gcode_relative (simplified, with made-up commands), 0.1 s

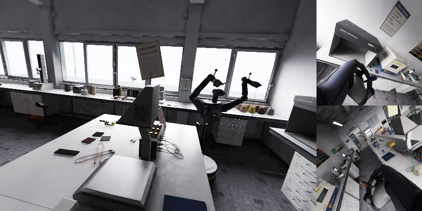R 407 -320 673, 82 43 -38, 43 -90 -10, 2, tips 18 34 106, 19 57 108, 6 44 64, -10 43 56, -22 42 51. L 389 373 672, 82 -44 -38, -43 -90 10, 1, tips 17 -35 106, 19 -56 108, 6 -45 62, -10 -43 56, -22 -42 51. Base. Camera 1399 -1562 761, -87 42 -25, 42 90 7

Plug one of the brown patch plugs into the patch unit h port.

T1 G91 G1 X0.0 Y0.0 Z0.0 A0.0 B0.0 C0.0 S0.0
T2 G91 G1 X0.0 Y0.0 Z0.0 A0.0 B0.0 C0.0 S0.0
M100 (base) 33.2 -0.2 -0.7
